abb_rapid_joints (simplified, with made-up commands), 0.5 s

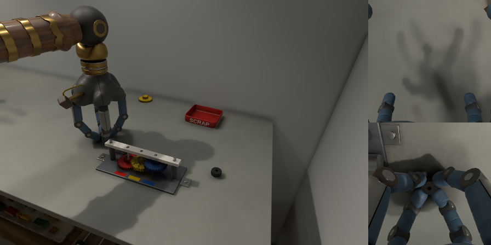R joints 54 11 -40 87 7 -95 -61, 574 -423 18, 0 0 -100, 69 73 0, 19, tips 0 -21 178, 20 0 178, 1 18 178, -18 0 178. L joints 79 12 -85 98 59 -98 30, 516 76 134, -13 -71 -69, -94 -12 31, 195, tips 0 110 179, 110 0 179, 0 -110 179, -110 0 179. Torso joints 525. Base. Camera 142 -796 374, 82 26 -50, 34 -94 6
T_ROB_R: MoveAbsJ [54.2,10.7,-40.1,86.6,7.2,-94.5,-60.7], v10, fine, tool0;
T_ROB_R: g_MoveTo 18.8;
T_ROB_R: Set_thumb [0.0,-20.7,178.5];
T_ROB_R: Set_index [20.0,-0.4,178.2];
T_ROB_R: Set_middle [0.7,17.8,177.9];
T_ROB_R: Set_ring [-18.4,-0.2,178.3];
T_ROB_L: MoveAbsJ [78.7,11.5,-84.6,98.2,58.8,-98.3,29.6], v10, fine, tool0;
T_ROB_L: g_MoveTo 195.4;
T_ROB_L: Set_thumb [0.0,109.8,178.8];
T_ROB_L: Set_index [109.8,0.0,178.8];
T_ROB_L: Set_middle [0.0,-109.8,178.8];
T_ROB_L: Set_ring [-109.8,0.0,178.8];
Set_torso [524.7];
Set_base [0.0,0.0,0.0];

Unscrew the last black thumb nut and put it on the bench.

T_ROB_R: MoveAbsJ [54.1,10.8,-40.1,86.4,7.2,-94.4,-60.7], v10, fine, tool0;
T_ROB_R: g_MoveTo 27.4;
T_ROB_R: Set_thumb [0.0,-26.5,178.6];
T_ROB_R: Set_index [25.6,-0.3,177.7];
T_ROB_R: Set_middle [0.9,23.7,177.6];
T_ROB_R: Set_ring [-24.4,-0.7,178.1];
Set_base [-0.1,-0.1,0.0];
